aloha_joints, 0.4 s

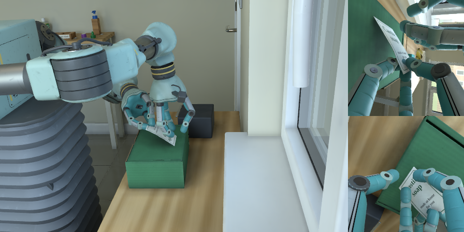R joints 96 14 -92 93 -125 105 43, 518 -9 906, 12 1 -99, -99 -4 -12, 25, tips 0 -20 147, 18 10 147, -18 10 147. L joints 28 40 -44 135 -153 51 25, 443 16 907, 52 -81 -28, 49 2 87, 0, tips 0 7 147, 5 -4 146, -7 -4 146. Torso joints 289. Base. Camera 664 -863 1319, -16 90 -40, 99 14 -7
[0.494, 0.692, -0.764, 2.363, -2.672, 0.893, 0.440, 0.00, 0.000, 0.007, 0.147, 0.005, -0.004, 0.146, -0.007, -0.004, 0.146, 1.667, 0.250, -1.613, 1.621, -2.176, 1.835, 0.749, 0.17, 0.000, -0.020, 0.147, 0.018, 0.010, 0.147, -0.018, 0.010, 0.147, 0.289, 0.000, 0.000, 0.000]

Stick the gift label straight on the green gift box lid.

[0.491, 0.691, -0.766, 2.345, -2.652, 0.887, 0.441, 0.00, 0.000, -0.002, 0.142, -0.004, 0.004, 0.140, 0.003, 0.002, 0.140, 1.619, 0.229, -1.627, 1.623, -2.210, 1.802, 0.792, 0.18, 0.000, -0.021, 0.147, 0.018, 0.011, 0.147, -0.018, 0.010, 0.147, 0.289, 0.000, 0.000, 0.000]
